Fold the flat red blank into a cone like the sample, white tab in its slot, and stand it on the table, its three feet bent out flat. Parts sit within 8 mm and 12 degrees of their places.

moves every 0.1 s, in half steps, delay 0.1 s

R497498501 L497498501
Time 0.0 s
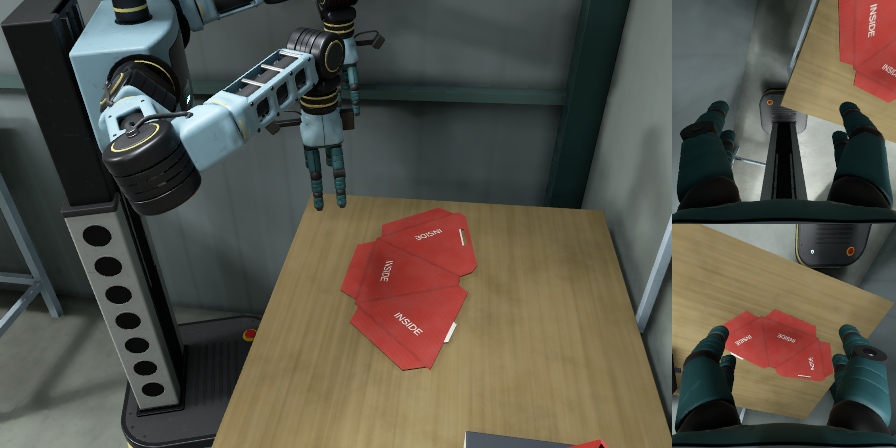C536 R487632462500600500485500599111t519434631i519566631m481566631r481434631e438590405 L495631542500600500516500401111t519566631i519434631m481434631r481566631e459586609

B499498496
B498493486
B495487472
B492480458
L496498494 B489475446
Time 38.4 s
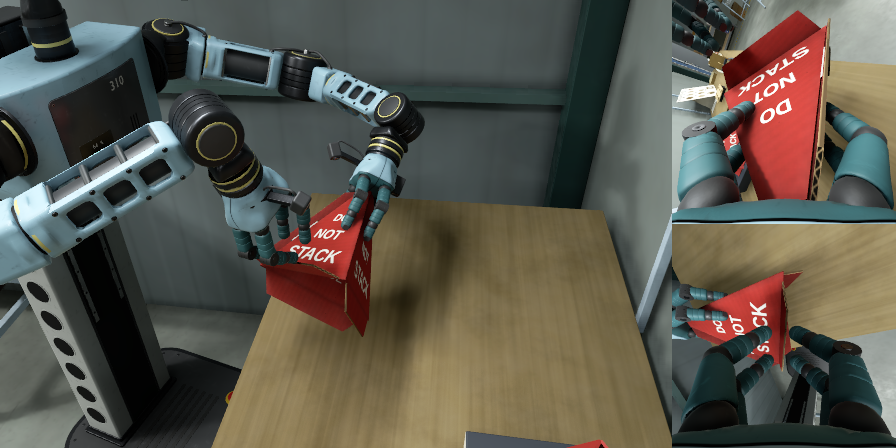C536 R474623404529592526454537419018t519480631i519514630m481516630r481480631e389595365 L497641435460550423478576561063t519542630i519462631m481465631r481543631e474618540

R471578435545494471500i500503501 L499500502439574384500
R492590464544494473500 L499498502440576382500
R506590485542494473500m500501500 L499500502440576382500
R521578507542496473500 L499498502440576382500e496512489
R529560523542496473500 L498500504443572390500
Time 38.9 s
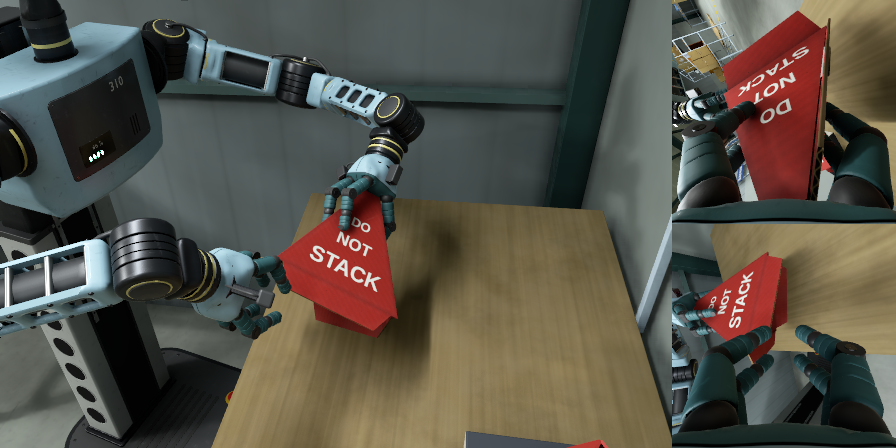C536 R470638393544570556470570436023t519480631i519520631m481520631r481480631e369608360 L498641435460550423572569508063t519542630i519462631m481465631r481543631e473622538

R536534544534496477500 L498498504459552419500
R537512555524498484500e528526510
R528500547
R516498529506500496500 L498498504496504494500
R505498513
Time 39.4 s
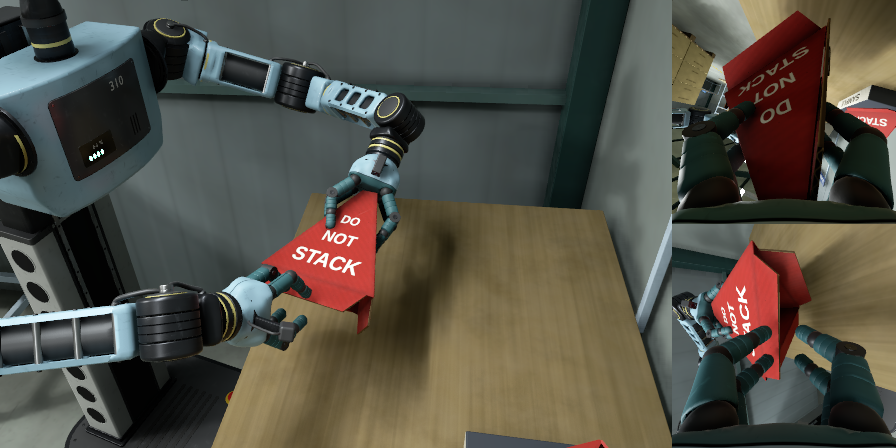C536 R477644401550552569481584450023t519480631i519520631m481520631r481480631e372614361 L498641435460550423591531473063t519542630i519462631m481465631r481543631e472623538

hold
hold
hold
R516498529498502499500
R530496552497502503500
R529494554485504509500
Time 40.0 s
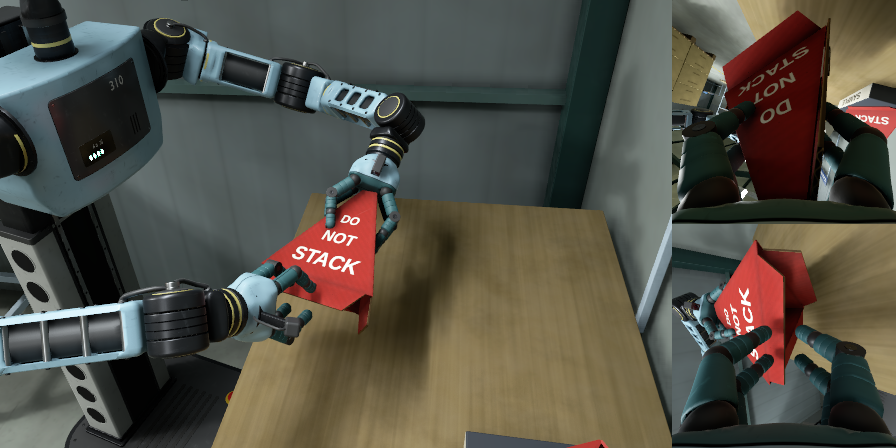C536 R478644402551552569481585451023t519480631i519520631m481520631r481480631e373614361 L498641435460550423591531472063t519542630i519462631m481465631r481543631e472623538

R519492537473506517500
R507490518464506524500
R501488507458506526500
R498486504458506526500
R500486504456506527500t500500501
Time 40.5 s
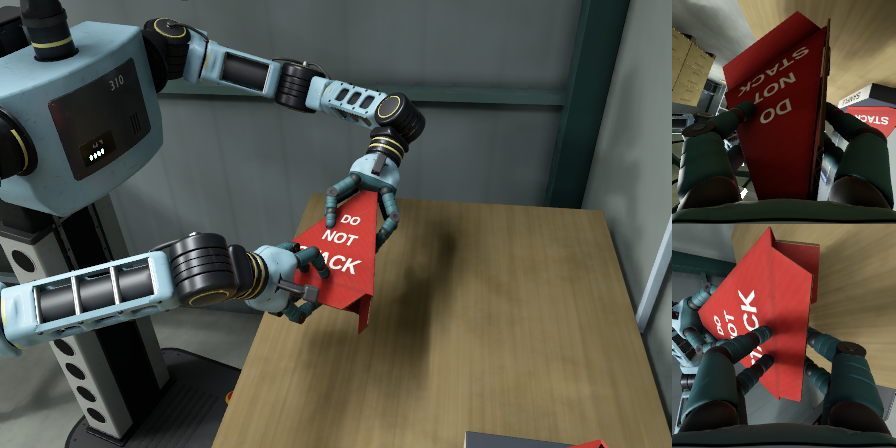C536 R482643409545570556469571436024t519480630i519520631m481521631r481480631e383607363 L498641436460550423591531472063t519542630i519462631m481465631r481543631e472623538

R500486504456506527500
R499486506456506527500i500499499
R499488506455508529500i500498499
R499486508455508529500m500497499
R502482512455506529500
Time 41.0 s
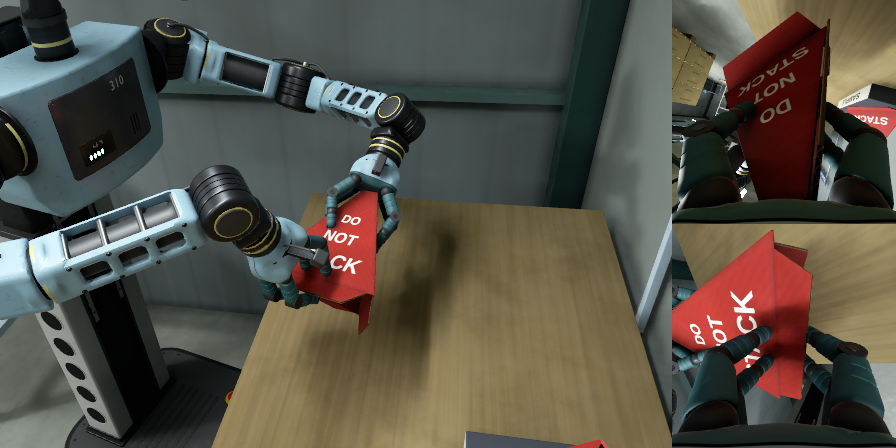C536 R482641409534588534457546422026t519480631i519522632m481522632r481480631e391601365 L498641436460550423591531473063t519542630i519463631m481465631r481543631e472623538

R504476515458506527500i500496498m500496499
R507468520466504523500e567450551
R508464527476504516500m500495498
R513464536485502509500t500498501i500496499
R518470540t500499500i500495499m500494499
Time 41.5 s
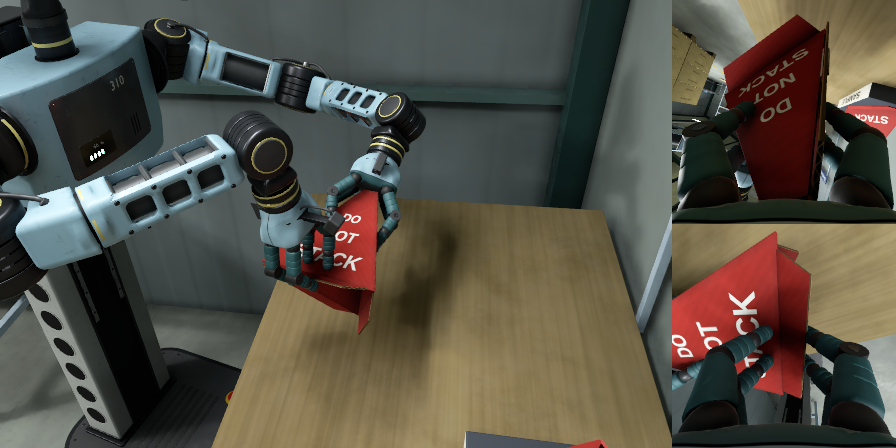C536 R483637411519598509449518416025t519481631i519522631m481522632r481480631e403592373 L498641436460549423591531472063t519542630i519463631m481465631r481543631e472623538

R520482544m500494499 L494502498
R522494544i500494499
R522502540m500492498
R518506534i500492499m500491498
Ri500492498m500490497
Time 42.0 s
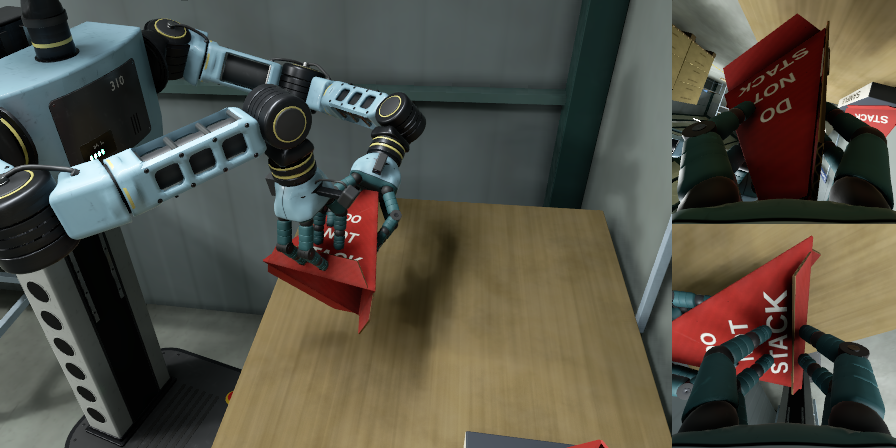C536 R487634418517598505448513416027t519480631i519523632m481524632r481480631e410589380 L498641436460549423591531472063t519542630i519463631m481465631r481543631e472623538

R503502512i500491498
R489492495505498498500m500488497 Li500540488r500461490
R476480474511498494500i500488497m500487497
R460460452521496487500i500488497m500486496
R445446431532494481500i500491497 L495498496505496504500
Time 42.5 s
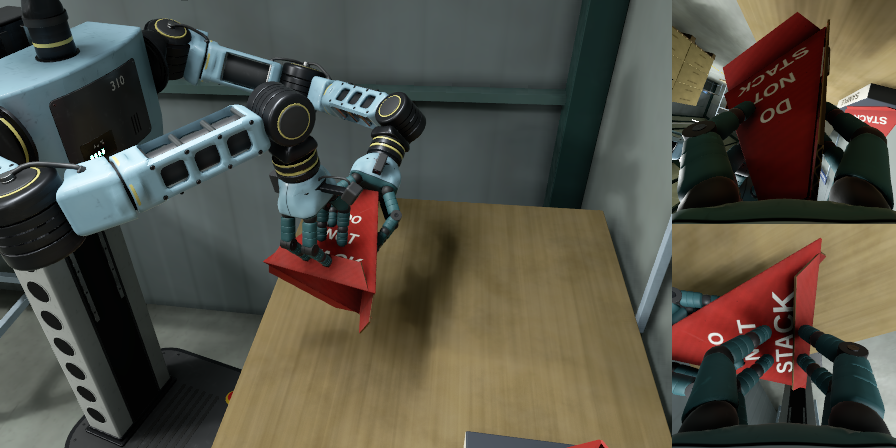C536 R487633419518598506448515416024t519480631i519520631m481520631r481480631e409589379 L498641436460550423591531472063t519542630i519462631m481465631r481543631e472623538

R433446412539492475500 L496498498520476535500
R425458400542492474500i500503501m500503501 L496498500536454568500
R427486397540492474500i500507502m500508503 L497498501549436598500e506486502
R434510402539492475500i500507502 L499498502555428609500
R454526426531492479500 L499498502559426615500
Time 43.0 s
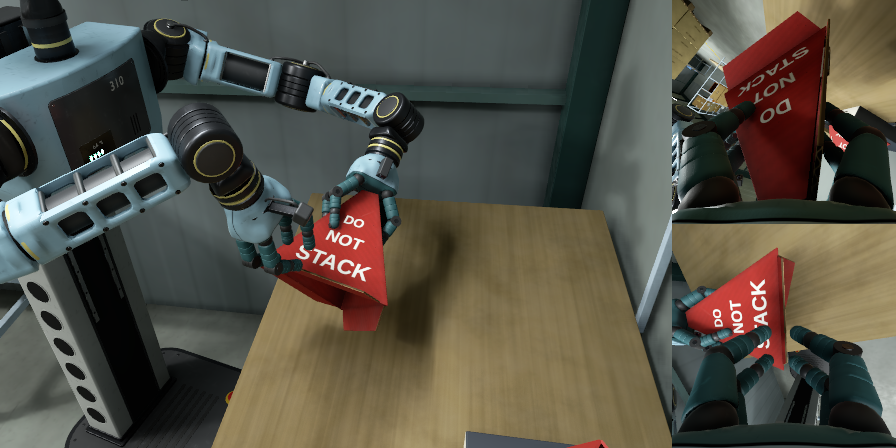C536 R476625403532590529456542420019t519480631i519515630m481514630r481480631e387594364 L497641435460550423581558496063t519542630i519462631m481465631r481542631e473622538

R472528453522494484500 L499500502559426617500
R487528475516496489500m500502500 L499500502559424617500e506480501
R493526486512498492500 L500500504559424617500
R495526491512498492500m500501500 L498498504560424618500
R493526491510498491500 L498498504559424617500
